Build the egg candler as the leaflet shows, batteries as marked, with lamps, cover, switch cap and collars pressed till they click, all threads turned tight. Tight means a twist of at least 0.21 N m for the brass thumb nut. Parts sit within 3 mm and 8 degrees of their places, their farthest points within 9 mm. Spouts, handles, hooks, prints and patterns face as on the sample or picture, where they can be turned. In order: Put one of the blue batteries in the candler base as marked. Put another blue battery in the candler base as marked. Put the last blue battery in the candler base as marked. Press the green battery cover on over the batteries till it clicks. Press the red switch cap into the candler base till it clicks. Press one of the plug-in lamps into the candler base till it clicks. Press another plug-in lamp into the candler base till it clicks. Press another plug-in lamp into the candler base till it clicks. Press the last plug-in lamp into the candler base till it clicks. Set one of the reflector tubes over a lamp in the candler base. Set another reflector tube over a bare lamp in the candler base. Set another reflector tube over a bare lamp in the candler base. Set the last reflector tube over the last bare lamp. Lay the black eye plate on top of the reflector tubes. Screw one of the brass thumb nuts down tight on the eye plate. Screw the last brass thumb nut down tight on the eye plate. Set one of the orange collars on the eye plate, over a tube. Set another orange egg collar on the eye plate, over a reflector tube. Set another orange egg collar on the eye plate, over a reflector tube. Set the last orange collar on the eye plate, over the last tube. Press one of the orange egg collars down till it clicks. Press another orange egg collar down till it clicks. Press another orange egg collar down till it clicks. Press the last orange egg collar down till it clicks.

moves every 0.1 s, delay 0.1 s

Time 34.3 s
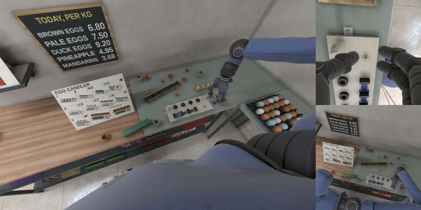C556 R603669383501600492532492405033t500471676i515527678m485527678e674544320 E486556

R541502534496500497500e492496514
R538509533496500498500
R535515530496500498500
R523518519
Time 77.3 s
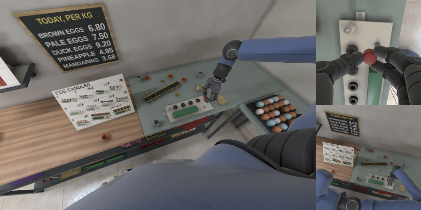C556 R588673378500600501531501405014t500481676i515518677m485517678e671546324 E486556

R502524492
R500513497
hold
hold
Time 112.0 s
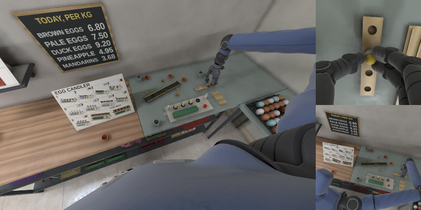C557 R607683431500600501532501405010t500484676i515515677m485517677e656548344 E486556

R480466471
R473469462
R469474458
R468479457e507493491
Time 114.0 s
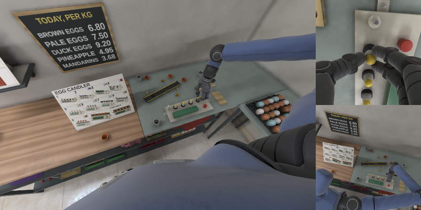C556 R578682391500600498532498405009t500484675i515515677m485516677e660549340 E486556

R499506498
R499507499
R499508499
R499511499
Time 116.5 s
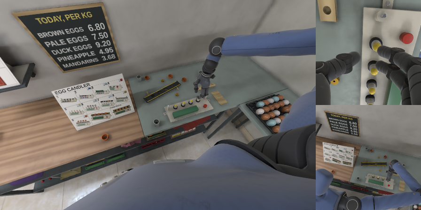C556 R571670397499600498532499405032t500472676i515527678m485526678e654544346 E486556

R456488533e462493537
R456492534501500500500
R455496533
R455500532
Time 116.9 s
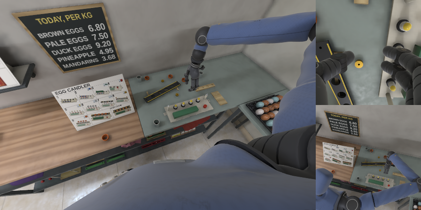C556 R553666411500600498532498405051t500463677i515536678m485536678e638543361 E486556

R454501533501500500500e455501531
R454501533e454501529
R452500530502500500500e452502527
R450500527
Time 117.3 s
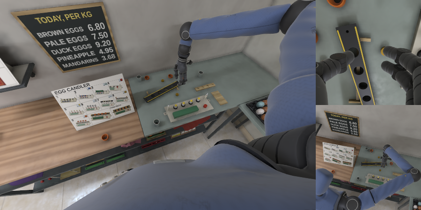C557 R534666425500600498532498405051t500462677i515536678m485536678e618542374 E486556

R449501524
R449501521
R447501518
R445501515
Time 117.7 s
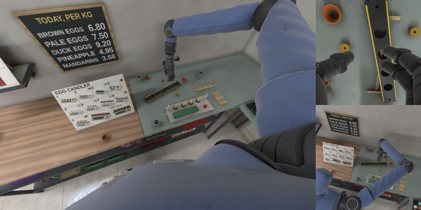C557 R515667434500600499532499405051t500462677i515536678m485536678e602543381 E486556

R443501512e447504515
R444501508
R444500504502500500500
R444501500
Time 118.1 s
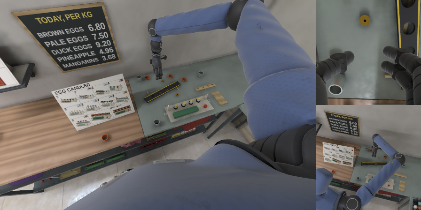C557 R489668440500600499532499405051t500462677i515536678m485536678e575545388 E486556

R443501496
R443501493
R443501490e445494501
R445501488e445491499
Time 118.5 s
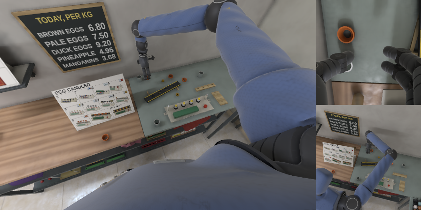C557 R466670439500600500532500405051t500462677i515536678m485536678e553546390 E486556

R444500487e448500498
R445501487e450510496
R445503486e449512494
R446503487e448510492
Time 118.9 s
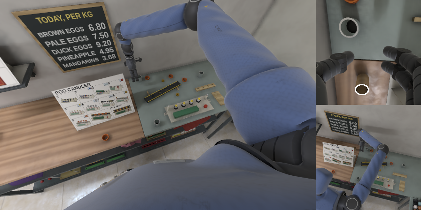C557 R443671434500600500532500405051t500462677i515536678m485536678e532547388 E486556

R445503487
R448504487
R460507489
R473506493
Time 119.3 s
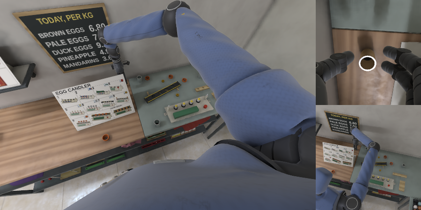C557 R421674429500600500532500405051t500462677i515536678m485536678e512552384 E486556

R488504496
hold
R500499499
hold
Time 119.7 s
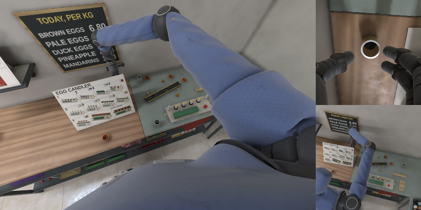C557 R416676428500600500532500405051t500462677i515536678m485536678e509553383 E486556

R500500498
R502507499
R505514499
R504518499
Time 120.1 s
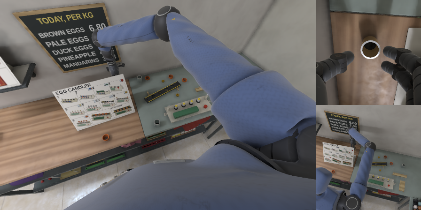C557 R416677428500600500532500405051t500462677i515536678m485536678e510554383 E486556

R502517499t500505500i500496500m500496500
R500512498i500495500m500490500
R499506499t500505500m500495500
Rt500505500i500495500m500495500
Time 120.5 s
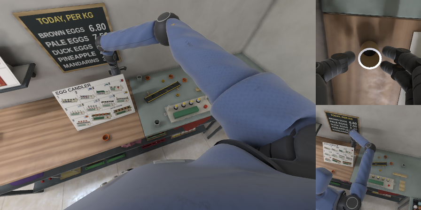C557 R418685428500600500532500405043t500466677i515532678m485531678e509559382 E486556

R500499499t500505500i500495500m500497500
Ri500495500
Rt500503499i500498500
Rt500506498i500496499m500496499
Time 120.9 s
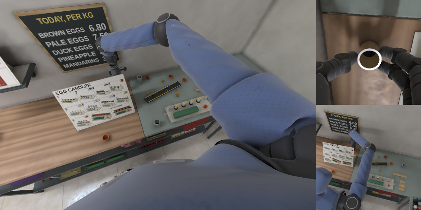C557 R418685428499600500532500405035t500470677i515528678m485528678e509559382 E486556

Rt500510497i500494498m500493498
hold
Rt500510497i500492498m500492498
R500499498
hold
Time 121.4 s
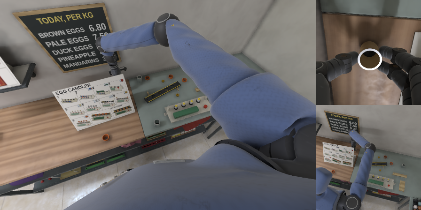C557 R418685428499600500532500405033t500472676i515528678m485526678e510559382 E486556

R500499498
hold
hold
R502495499
R508490499
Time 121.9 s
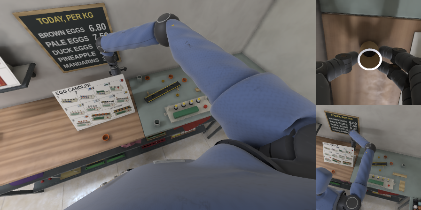C557 R418685428499600500532500405032t500472676i515528678m485526678e510559383 E486556

R521488501
R535488502
R547490504
R552491505
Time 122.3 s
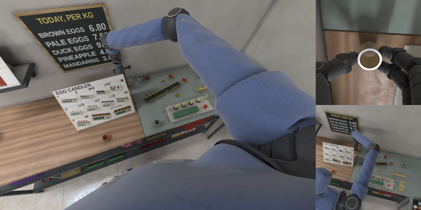C557 R431680429499600501532501405032t500472676i515528678m485526678e525554387 E486556

R554492506
R554492505
R554493504e546491505
R553493503
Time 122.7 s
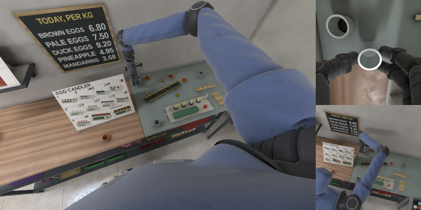C557 R454678432499600501532501405032t500472676i515528678m485526678e547550390 E486556

R554492500
R554492496
R553492490499500499500
R552492485
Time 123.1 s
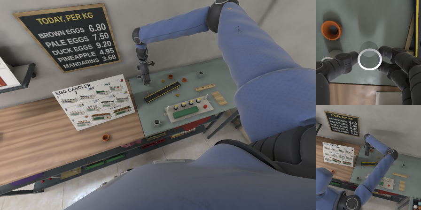C557 R474675432499600501532501405032t500472676i515528678m485526678e564548389 E486556

R549492479e548493492
R547492474e549491490
R545492469e549493488
R541491465e547496487
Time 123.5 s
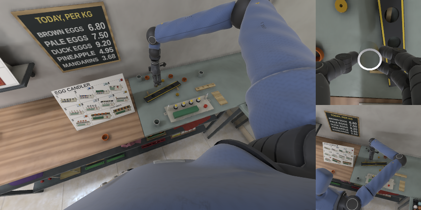C557 R495672422500600501532501405032t500472676i515528678m485526678e586543386 E486556

R537493460e544497486
R533493457e539497486
R531494454e538499485
R530492453e539499483
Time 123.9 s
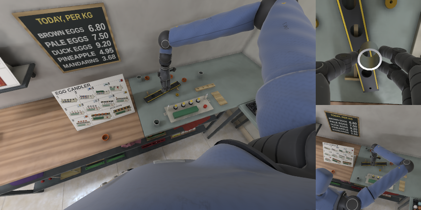C557 R512670404500600501532501405032t500472676i515528678m485526678e609541378 E486556

R530495452499500500500e537500482
R529494452e537501481
R528495454e533500482
R527498456e531502482
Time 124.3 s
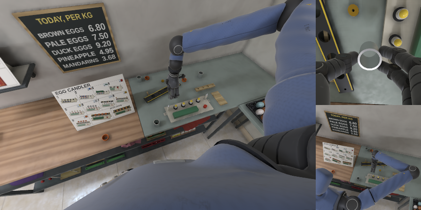C556 R525668384499600501532501405032t500472676i515528678m485526678e624541371 E486556

R520500466
R513503477
R506502489
R501501495
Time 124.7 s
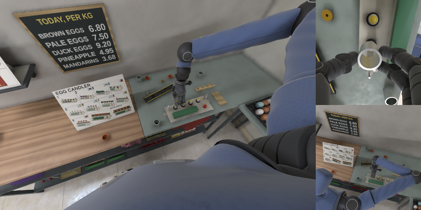C556 R531669375499600501532501405032t500472676i515528678m485526678e630542367 E486556

hold
hold
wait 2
R500498499
hold
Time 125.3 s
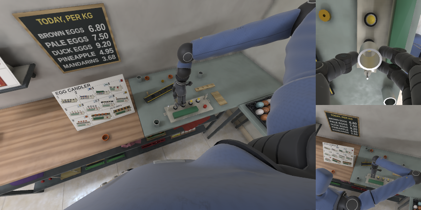C556 R531669374500600500532500405032t500472676i515528678m485526678e630542367 E486556

hold
hold
R498505499
R497512499499500499500
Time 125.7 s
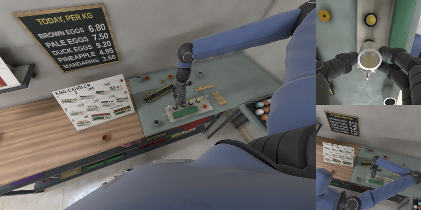C556 R531670374500600500532500405032t500472676i515528678m485526678e630542367 E486556

R498518499
R499519499
R500516498
R499511498
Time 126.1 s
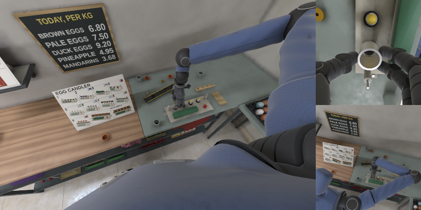C556 R531678374501600499532499405032t500472676i515528678m485526678e628547368 E486556

R499508498
R499507499e500504501
R499505500e500501500
R499503500
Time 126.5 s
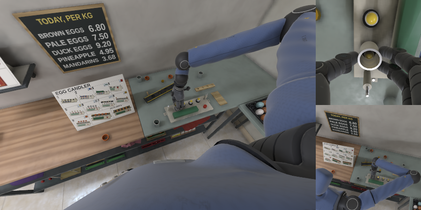C556 R531682374501600499532499405032t500472676i515528678m485526678e627549369 E486556

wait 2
Rt500506499i500494499m500494499
R500499498t500502500i500498500m500498500
R500498498t500499500i500501500m500501500
R500496499t500498500i500502500m500502500
R499488499t500497500i500504500m500504500
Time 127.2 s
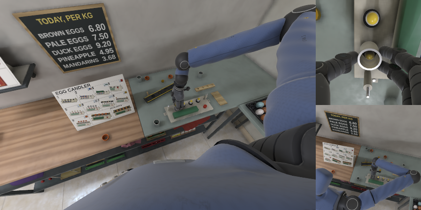C556 R531682374500600499532499405035t500471677i515529678m485527678e627548369 E486556

R497478497t500496500i500504500m500504500
R491468491t500494500i500506500m500506500
R483464483t500496500i500502500m500504500
R474470476t500496500i500503500m500505500e483485510
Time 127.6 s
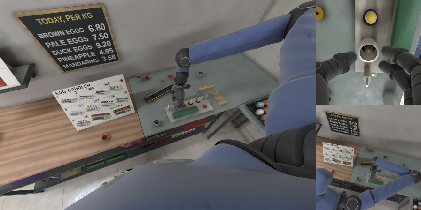C556 R529672372500600499532499405045t500466677i515534678m485532678e626543369 E486556

R466481469500500500500m500503500e472491516
R462492465e463499520
R462501464e459505521
R463508463500500500500e453509521
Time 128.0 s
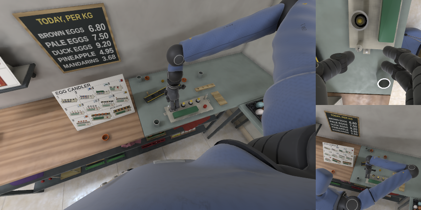C556 R515665359500600500532500405050t500463677i515536678m485536678e610541378 E486556

R463509464
R464513464
R467516468
R477516478
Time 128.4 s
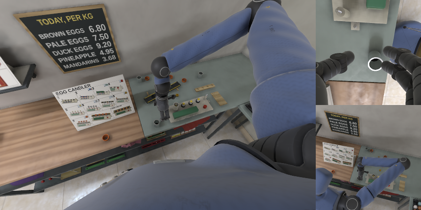C556 R500672344500600500532500405051t500463677i515536678m485536678e588548386 E486556

R486515487500500501500
R495509494
R499502497
hold
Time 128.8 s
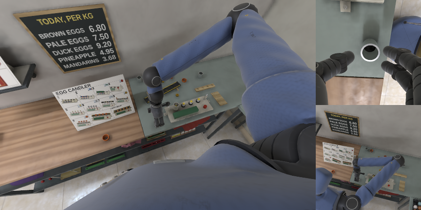C556 R495677340500600500532500405051t500463677i515536678m485536678e583553387 E486556

hold
R499508499
R499516498
R499519498
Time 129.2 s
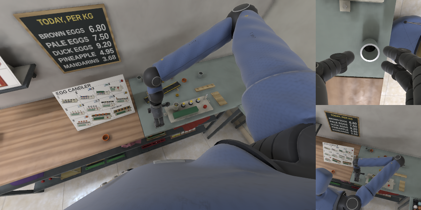C556 R495680340500600500532500405051t500463677i515536678m485536678e583556387 E486556

R499516499t500504500i500495500m500496500
R499511499t500505500m500495500
R499505499t500505500i500495500m500495500
Rt500505500i500495500m500495500
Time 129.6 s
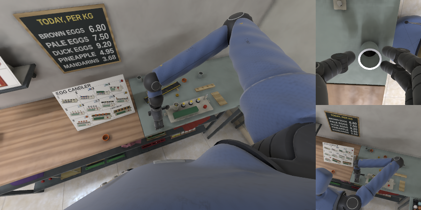C556 R495686340500600500532500405043t500466677i515532678m485532678e583560387 E486556

Rt500505500i500495500m500495500
Rt500501500i500499500m500499500
Rt500505499i500496499m500497499
Rt500508497i500494498m500494498
Rt500510497i500492498m500493498
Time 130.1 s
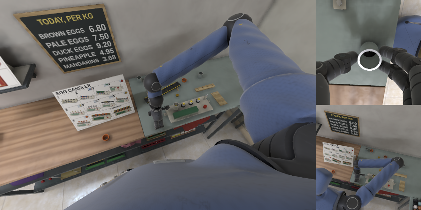C556 R495686340500600500532500405035t500471677i515528678m485529678e583560387 E486556

R500497499
R500488499i500492498m500493499
R503477500
R514466503
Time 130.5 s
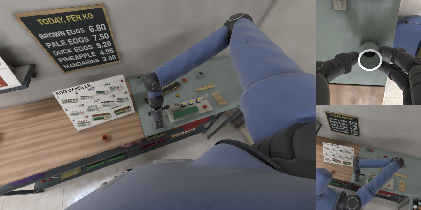C556 R495683340499600500532500405033t500472676i515527678m485527678e584557387 E486556

R527462507m500493498
R540469510
R547481513
R551489518e569488470
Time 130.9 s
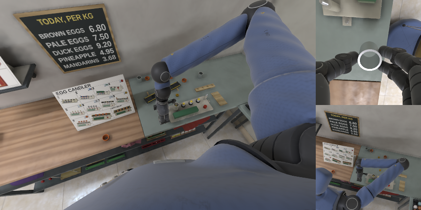C556 R508670344499600500532500405033t500472676i515527678m485527678e606548380 E486556

R549492522500500499500
R545492528
R541491533
R537493539e545494469
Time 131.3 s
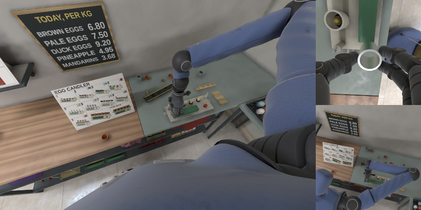C556 R528664355499600500532500405033t500472676i515527678m485527678e631542366 E486556

R533494542e537493473
R530497544
R527502542
R519508530
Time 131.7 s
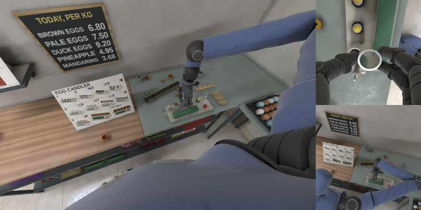C556 R541664371499600500532500405033t500472676i515527678m485527678e641541358 E486556

R510512517
R503509506
hold
hold
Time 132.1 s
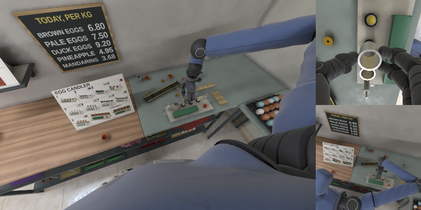C556 R547668380500600500532500405033t500472676i515527678m485527678e644543356 E486556

hold
R499504499500500500500
R499511499498500501500
R499518498e497508502
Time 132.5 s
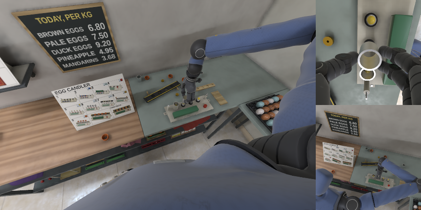C556 R547669380500600500532500405033t500472676i515527678m485527678e644544356 E486556

R499520498
R499517499
R499511498
R499507498
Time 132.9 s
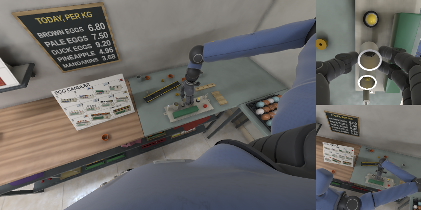C556 R547678380499600498532498405033t500472676i515527678m485527678e643547357 E486556

R499507499
R499505499
R499503499
hold
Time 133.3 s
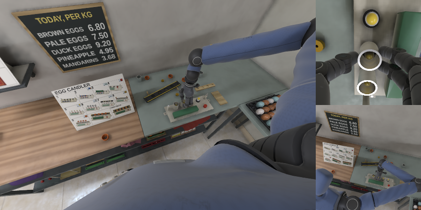C556 R547681380499600498532499405033t500472676i515527678m485527678e642549358 E486556

hold
Rt500506499i500494499m500495499
R500498499t500502500i500498500m500498500
Rt500499500i500501500m500501500
R499496499t500498500i500502500m500502500
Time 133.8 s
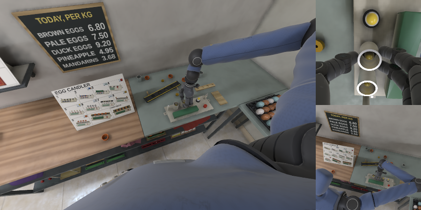C556 R547681380499600498532499405035t500471677i515528678m485528678e643549358 E486556

R497488500t500497500i500503500m500503500
R494478503500501500500t500496500i500504500m500504500
R483473511500505499500t500495500i500506500m500506500
R471473520501509499500t500497500i500503500m500503500e477487518
